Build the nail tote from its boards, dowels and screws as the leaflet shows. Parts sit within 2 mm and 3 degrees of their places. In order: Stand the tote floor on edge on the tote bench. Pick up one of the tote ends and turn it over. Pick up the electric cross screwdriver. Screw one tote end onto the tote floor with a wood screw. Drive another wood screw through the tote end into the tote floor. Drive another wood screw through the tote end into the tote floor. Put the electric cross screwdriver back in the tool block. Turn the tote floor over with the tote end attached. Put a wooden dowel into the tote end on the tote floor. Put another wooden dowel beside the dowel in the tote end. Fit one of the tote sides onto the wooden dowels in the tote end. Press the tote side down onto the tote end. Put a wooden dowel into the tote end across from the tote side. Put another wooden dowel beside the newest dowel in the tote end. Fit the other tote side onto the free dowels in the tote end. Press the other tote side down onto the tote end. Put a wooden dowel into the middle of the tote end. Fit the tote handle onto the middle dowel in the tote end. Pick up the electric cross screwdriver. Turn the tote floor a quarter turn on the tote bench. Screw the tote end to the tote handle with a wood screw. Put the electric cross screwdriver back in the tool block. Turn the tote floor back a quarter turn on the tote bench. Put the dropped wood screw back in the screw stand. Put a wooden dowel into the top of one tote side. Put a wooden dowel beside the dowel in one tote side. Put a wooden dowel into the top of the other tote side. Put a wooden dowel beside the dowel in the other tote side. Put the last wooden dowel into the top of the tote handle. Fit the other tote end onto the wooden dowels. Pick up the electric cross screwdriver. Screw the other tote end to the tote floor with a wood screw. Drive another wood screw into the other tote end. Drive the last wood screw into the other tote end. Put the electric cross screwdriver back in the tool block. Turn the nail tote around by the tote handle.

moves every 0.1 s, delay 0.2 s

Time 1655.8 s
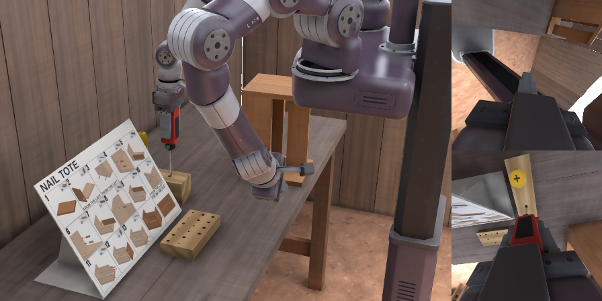C525 R458677652499600501532500595046e503566644 L530667557533564570518423562000e488567499

hold
R501500501
R501498501
R501494501
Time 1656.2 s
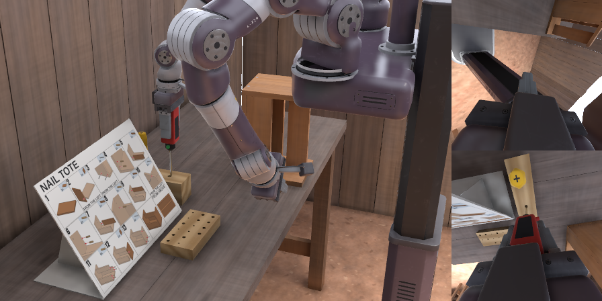C525 R458677652499600501532500595046e503566645 L530667557533564570518423562000e488567499

R501490501
R501489500
R502492500
hold
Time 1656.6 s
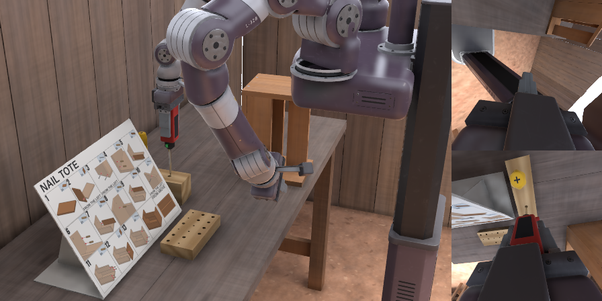C525 R457675652499600500532500595046e503563645 L529667557533564570518423562000e488567499

hold
hold
hold
R499501501499501500500
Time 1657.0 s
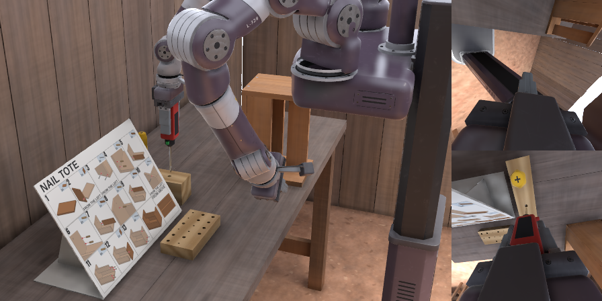C525 R458674652499600500532500595046e503563645 L529667557533564570518423562000e488567499

R498505502
R498507502
R500507501
R500504500
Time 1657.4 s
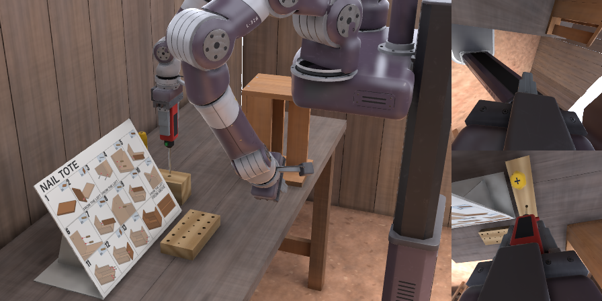C525 R457676652499600499533501594046e503566645 L529667557533564570518423562000e488567499

R502501500
hold
hold
hold
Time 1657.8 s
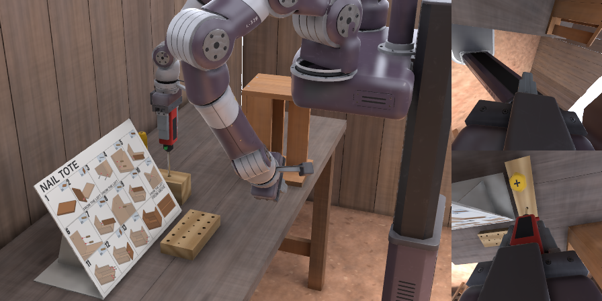C525 R456678652499600500533501594046e503568645 L529667557533564570518423562000e488567499

R501500501
R501502501
R501502500
R501502500
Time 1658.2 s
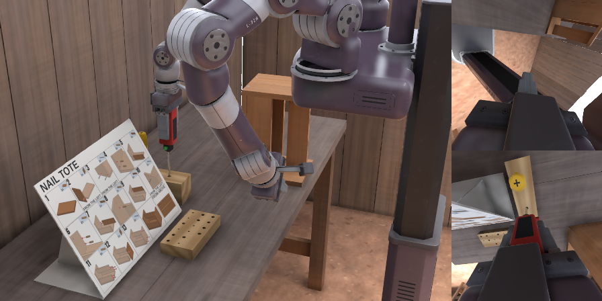C525 R456679652499600500533501594046e503569645 L529667557533564570518423562000e488567499

R502503500
R502503500
R501502500
R501502500
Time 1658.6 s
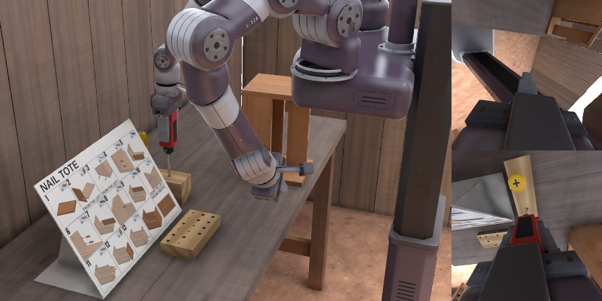C525 R456680652499600500533501594046e503570645 L529667557533564570518423562000e488567499

hold
hold
hold
R501506501
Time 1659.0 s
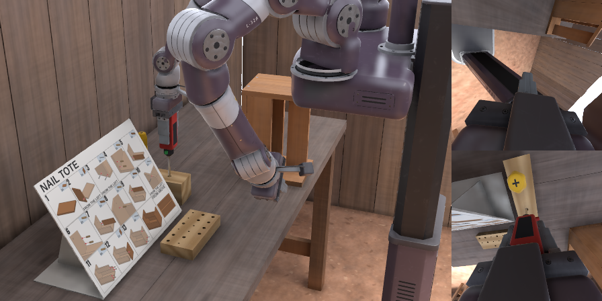C525 R456682652499600500533500594046e503572645 L529667557533564570518423562000e488567499

R501515501
R502521500
R501521500
R501516500
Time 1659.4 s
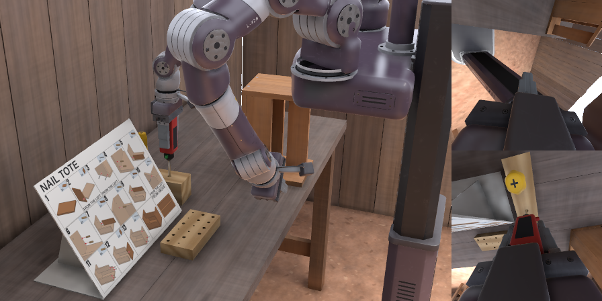C525 R456687652499600500533501594046e503578645 L529667557533564570518423562000e488567499

R501508500
R501502500
R502500500500500501500
hold
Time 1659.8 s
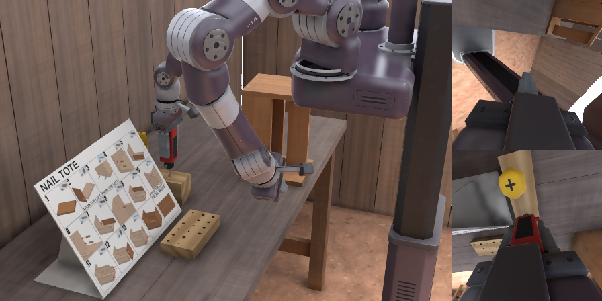C525 R456692652499600500533500594046e504584645 L529667557533564570518423562000e488567499

hold
R501498501500500500518
hold
R502499500
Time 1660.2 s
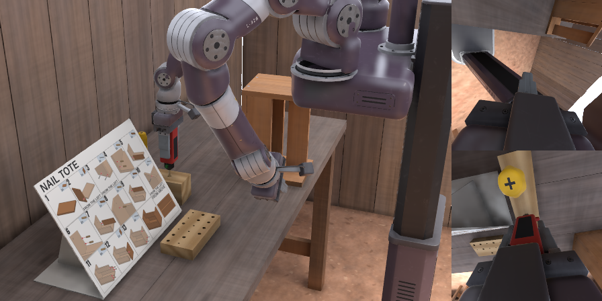C525 R456692652499600500533500594061e504583645 L529667557533564570518423562000e488567499

hold
R501499500
R501492501
R502483500
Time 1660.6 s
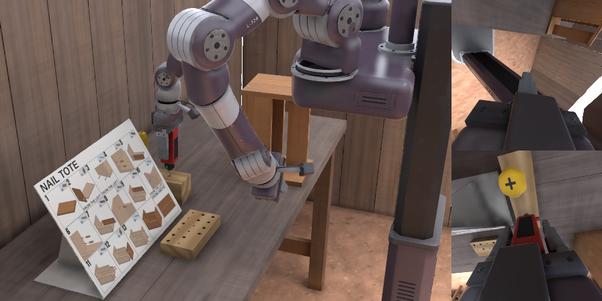C525 R456692652499600500533500594064e504583645 L529667557533564570518423562000e488567499

R502467500
R503455499
R509455497
R519467493500500499500
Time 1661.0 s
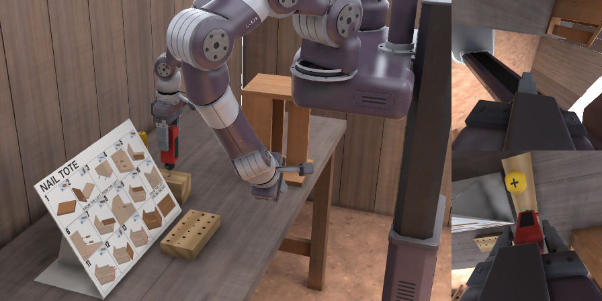C525 R456680652498600500533500594064e503570645 L529667557533564570518423562000e488567499

R532489489
R542509485500500499497
R549521484500500500500
R551525484
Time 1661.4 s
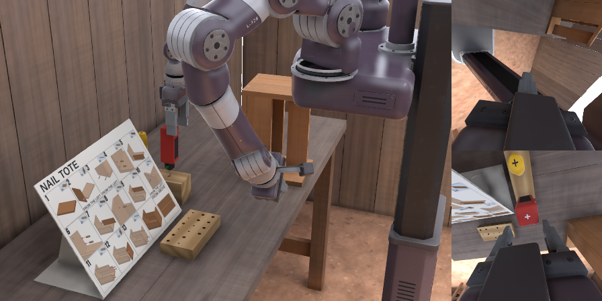C525 R468675648499600501533500594063e505557643 L530667557533564570518423562000e488567499

R553525486500500501500
R553524489500500502500
R544519494
R536515497501500501500
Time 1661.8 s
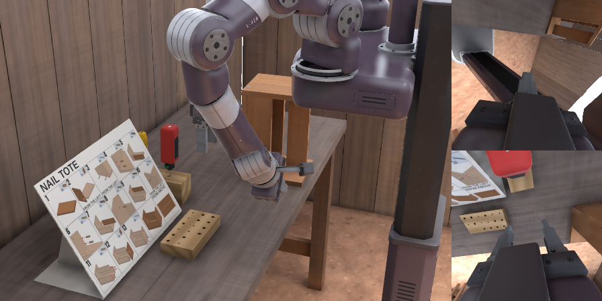C525 R489685642497600501533500594061e507559640 L529667557533564570518423562000e488567499

R531512498501500501497
R527510498501500501500
R515505499e553512493
Re554509492
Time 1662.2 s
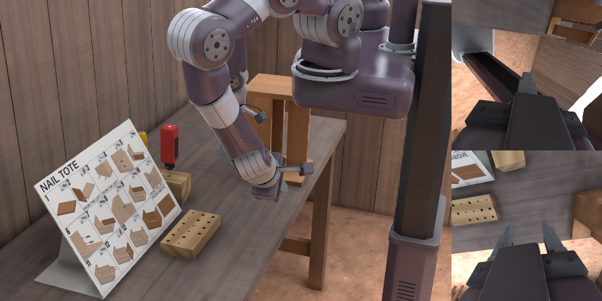C525 R502691641495600502533500594058e509563640 L529667557533564570518423562000e488567499

Re559509492
Re561510492
R507502501
R514504501500500501500
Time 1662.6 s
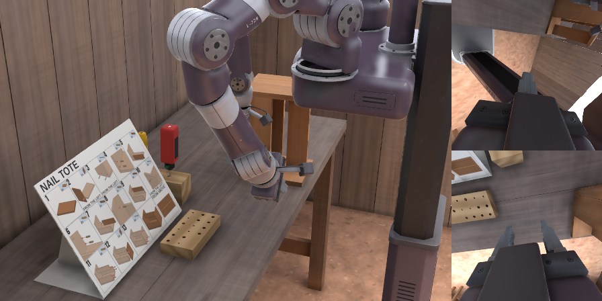C525 R503691641495600502533500594058e509564640 L529667557533564570518423562000e488567499

R519506501
R518506502501500502500
R519507500500499502500
R518507497498499502500e527507500
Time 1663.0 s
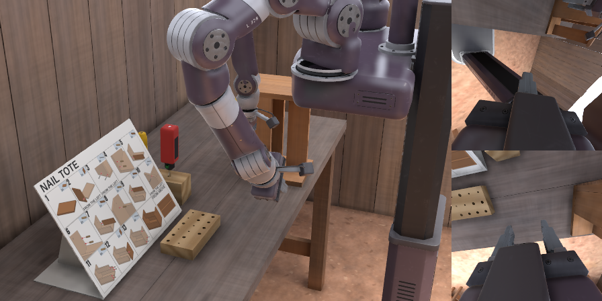C525 R509693642493600502533500594058e510566641 L530667557533564570518423562000e488567499

R527509503500500502497
R542511510503500504500
R553514515504500505500
R555514518503500506500e546521524
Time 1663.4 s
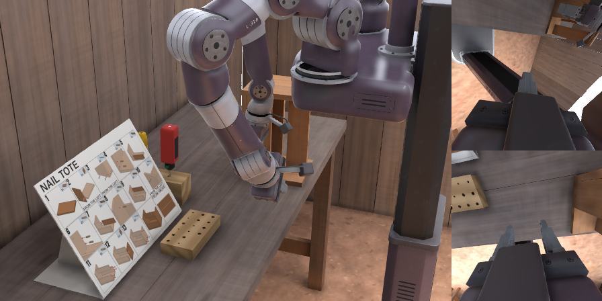C525 R520697643490599503532501595055e519571644 L530667557533564570518423562000e488567499

R553512521503500507500
R551509524503500509500
R547506525503500509495
R541504526504500508500
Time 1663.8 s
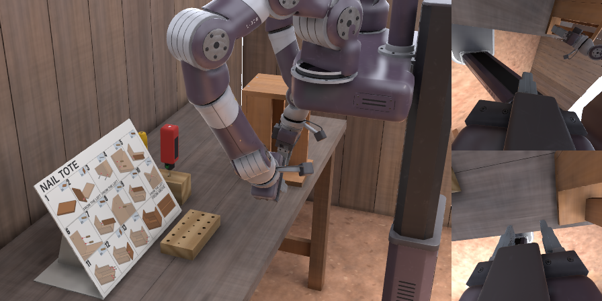C525 R541702651479598506532501595055e538579659 L529667557533564570518423561000e488567499

R536502525504500508500
R533500526504500509500
R533498528504500510500
R533497531505500512496
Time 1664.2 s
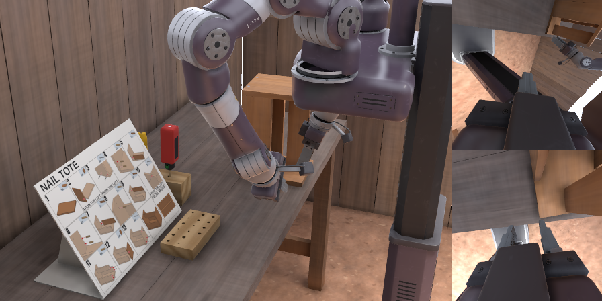C525 R556704662466594509531502595050e573584679 L530667557533564570518423562000e488567499

R532494534506500515500
R531490538507500518500
R526487538508500521500
R520485534508499523500
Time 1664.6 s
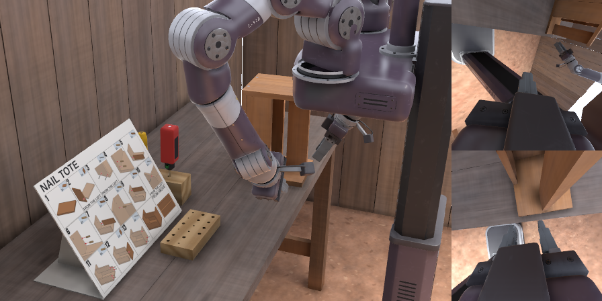C525 R568701677446583517531501595046e607586681 L530667557533564570518423562000e488567499

R511483526508498524500
R504482518508498524500
R498482510508499525500
R492483503508499525500
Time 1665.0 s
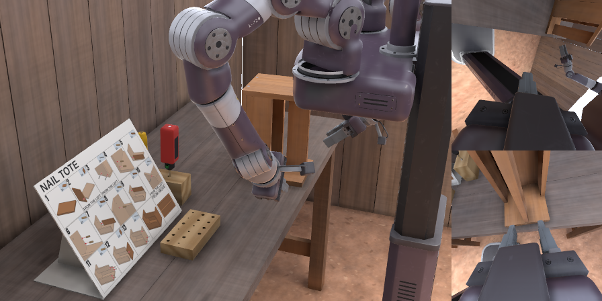C525 R574695689422558523529501596046e623592679 L530667557533564570518423562000e488567499

R486486498508499523500
R481489496507499519500
R481494497505500513500
R484498499503500507500
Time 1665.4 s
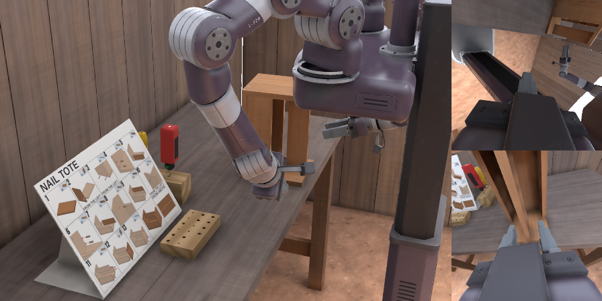C525 R569689689408528526528501596046e625604674 L530667557533564570518423562000e488567499

R490500500
hold
R499499500
Re505501504
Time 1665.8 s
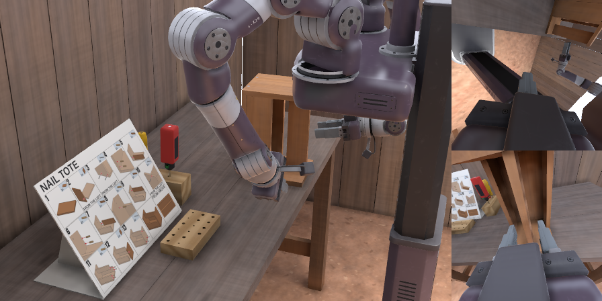C525 R565688688406521527528500596046e622607674 L530667557533564570518423562000e488567499

hold
hold
hold
hold
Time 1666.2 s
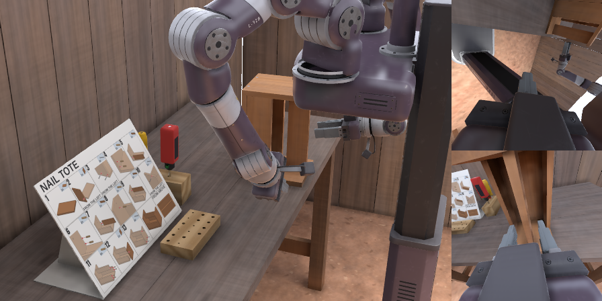C525 R565688688406521527528500596046e623607675 L530667557533564570518423562000e488567499

hold
R499500500
R498500500
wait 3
R494500501500501500500
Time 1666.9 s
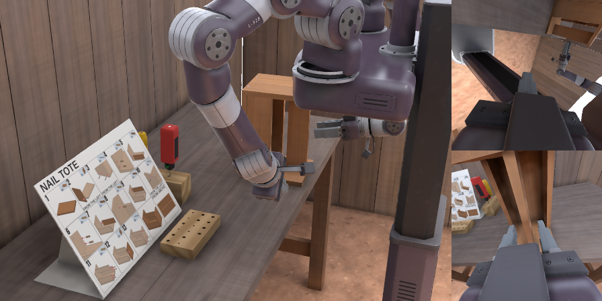C525 R564688688406521527528500596046e622607675 L530667557533564570518423562000e488567499

R488502502500502501500
R481503505500503501500
R475504507501503500500
R472505508
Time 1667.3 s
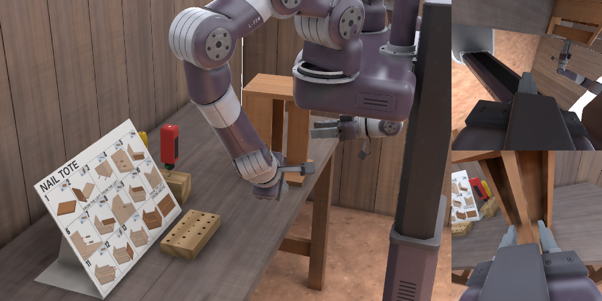C525 R560689689407520529530500595046e619609677 L530667557533564570518423562000e488567499

R473506508
R478505507
R485503505
R493501502
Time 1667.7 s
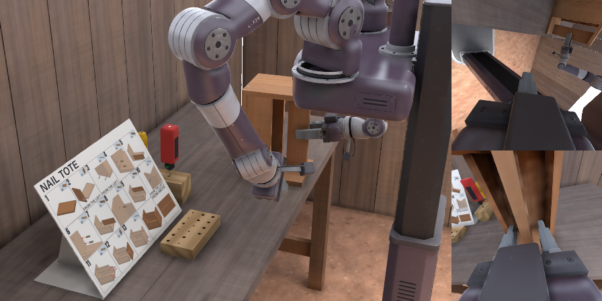C525 R549691693407521531531500595046e608611682 L530667557533564570518423562000e488567499

hold
hold
hold
hold
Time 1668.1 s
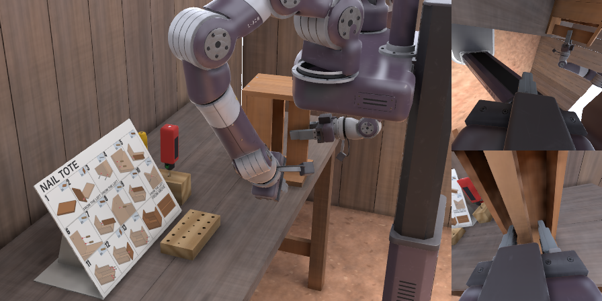C525 R547692693407521531531500595046e606612682 L530667557533564570518423562000e488567499

R499500500500500500460
R499500500500500500460
R500499500500500500465
hold
hold
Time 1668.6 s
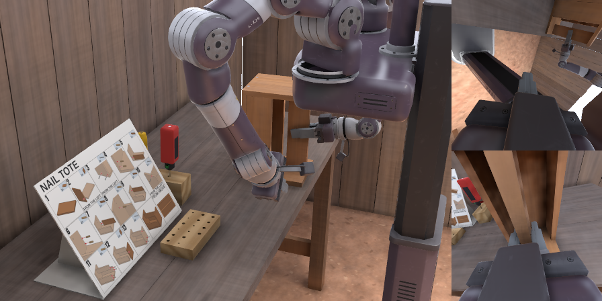C525 R547692693407521531531500595020e606612682 L530667557533564570518423562000e488567499

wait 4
R501498500
hold
hold
R497491502500500500505
R492482503
R483473506
R477466508501501501500
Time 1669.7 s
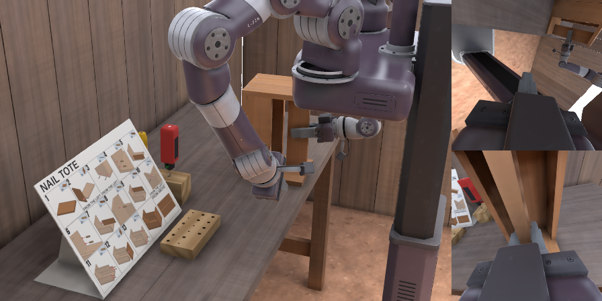C525 R546690694407521530531500595020e604609685 L530667557533564570518423562000e488567499

R470468510
R466474511501500500500
R464482511500499497500
R462488512499499494500e449477515
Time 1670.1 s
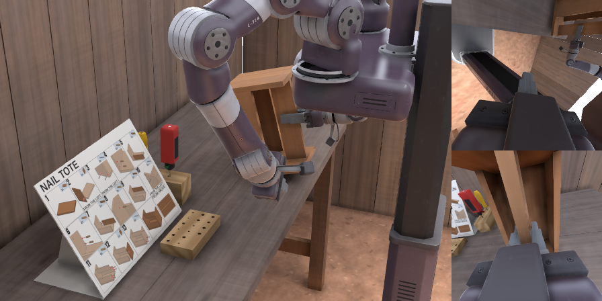C525 R535679698408522531532501595021e590598693 L530667557533564570518423562000e488567499

R463495511497499489500e446476514
R464501510496498485500
R465506509495498483500
R466509508495498483500
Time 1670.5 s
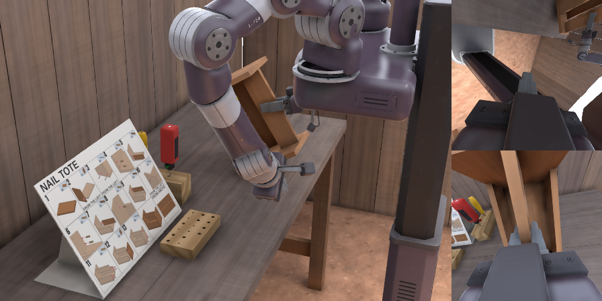C525 R521675703411535531533501594021e568585699 L530667557532564570518423562000e488567499

R468511507494498483500
R470513506494498482500
R472515505494499482500
R475517504495499483500
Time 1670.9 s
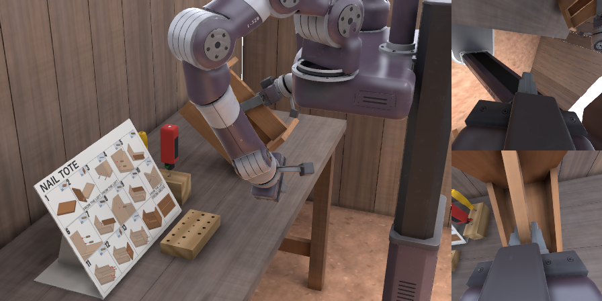C525 R506677708423558526533501595021e548573696 L530668557533564570518423562000e488567499

R478518503495499483500
R480518502495499483500
R479509507496499486500
R481503507497500488500
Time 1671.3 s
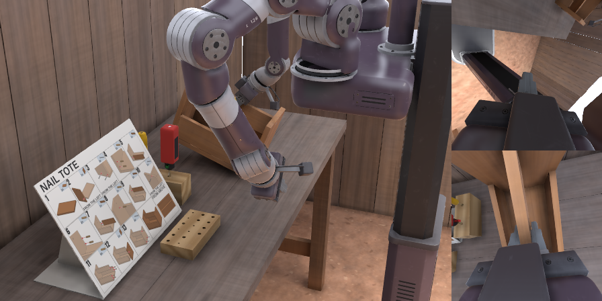C525 R495687710441579519532501595021e535572691 L529668557533564570518423562000e488567499

R485502505498499491500
R491500504499500492500
R496498502
hold
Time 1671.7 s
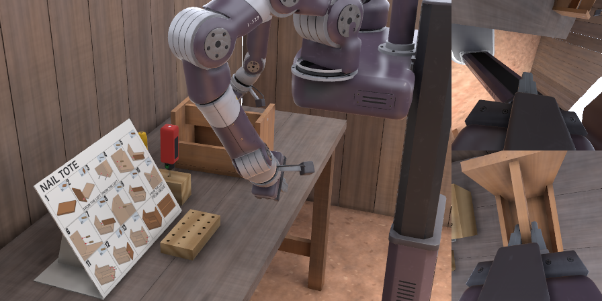C525 R488690713454588514531501595021e529573689 L530667557533564570518423562000e488567499

hold
hold
hold
R500499500
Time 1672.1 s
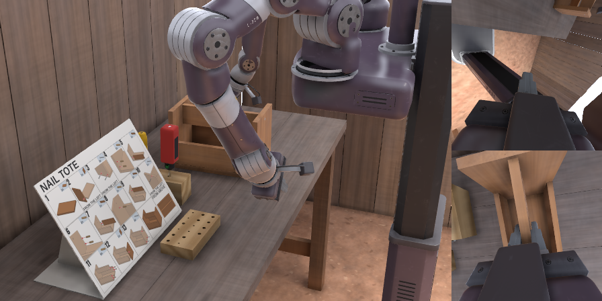C525 R487691713456589514531501595020e528573688 L530667557533564570518423562000e488567499

R500501500
R500503500
R500505500
R501496500500500500500
hold
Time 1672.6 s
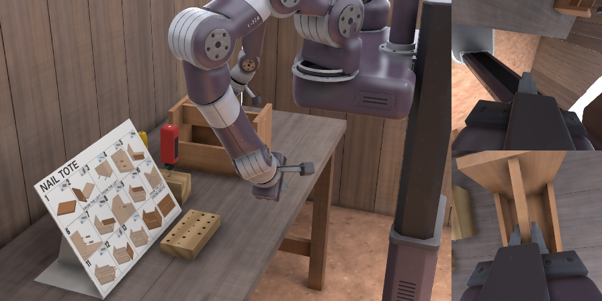C525 R487691713456589514531500595020e528574689 L530667557533564570518423562000e488567499

hold
hold
hold
hold
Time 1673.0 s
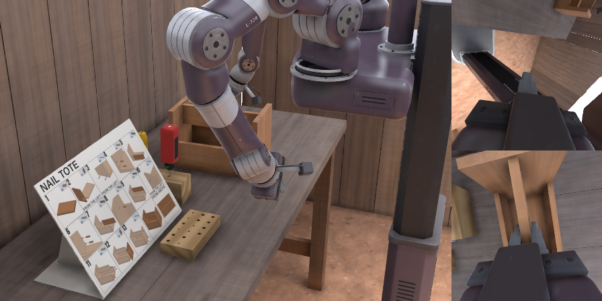C525 R487691713456589513531501595020e528573689 L529667558533564570518423562000e488567499

R500496500501500499500
R500497500
R499500500501500499510
R500500500501500500508
hold
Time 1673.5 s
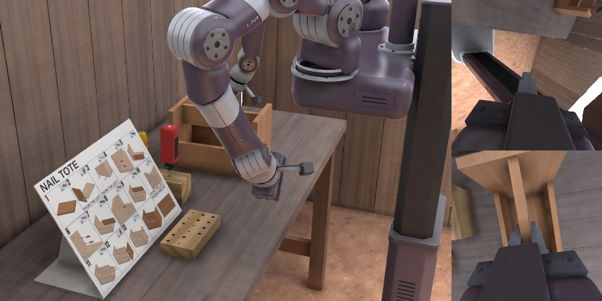C525 R487690713457589514531501595023e528573688 L530667557533564570518423562000e488567499

hold
R504496499500500499515
R508488497
R512478496
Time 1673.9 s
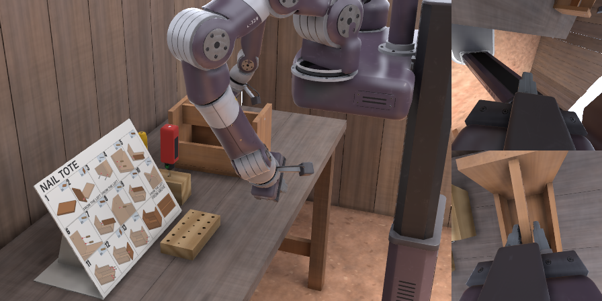C525 R487691713457589514531500595033e528573688 L529667557533564570518423562000e488567499

R515467495
R516459494
R515454495
R512454495499500500500
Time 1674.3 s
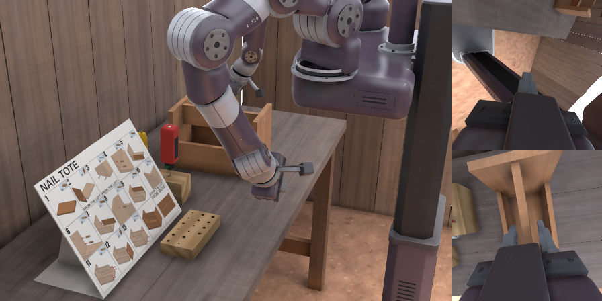C525 R492680712457589515531499595043e531559689 L530667557533564570518423562000e488567499

R509456496
R507464497
R505475499
R503485499
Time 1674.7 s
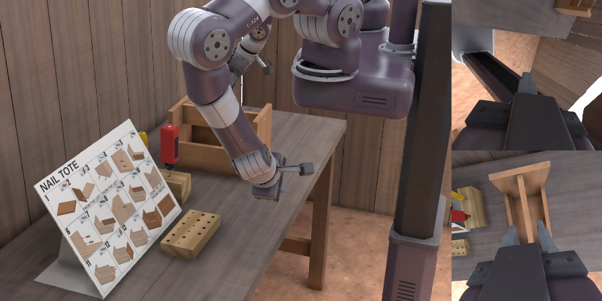C525 R496662710457589515531500595043e535542687 L530667557533564570518423562000e488567499

hold
hold
R501499500
hold
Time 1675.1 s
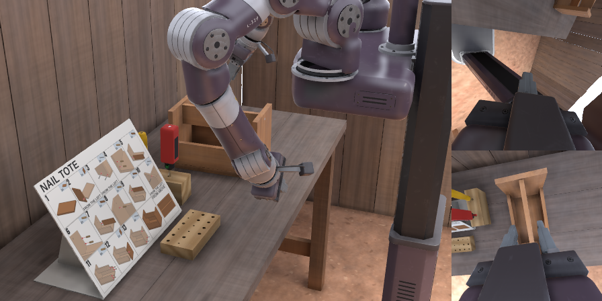C525 R497656710457589514531500595043e535538686 L529667557533564570518423562000e488567499

L501499500500500500540
hold
hold
hold
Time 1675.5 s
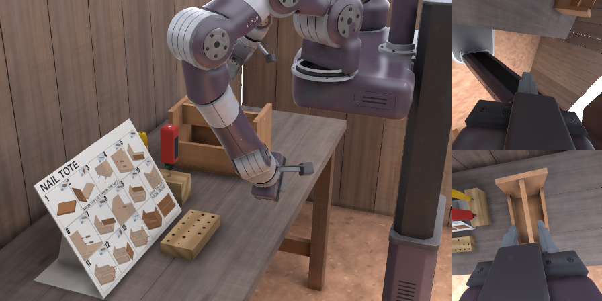C525 R497656710457589514531500595043e536538686 L529667557533564570518423562028e488567499

hold
hold
hold
hold
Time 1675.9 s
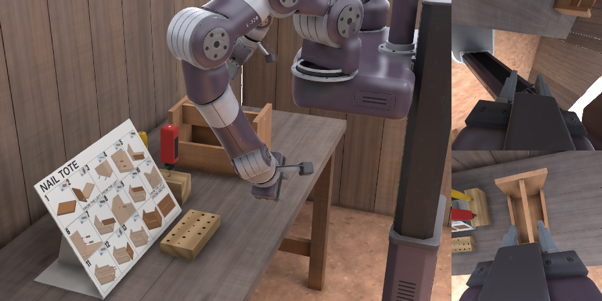C525 R497656710457589514531500595043e536538686 L529667557533564570518423562040e488567499

hold
hold
hold
hold
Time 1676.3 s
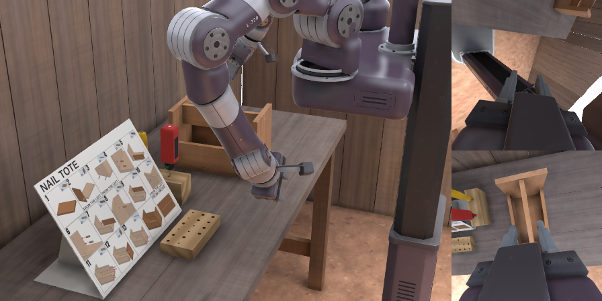C525 R497656710457589514531500595043e536538686 L529667557533564570518423562040e488567499

done
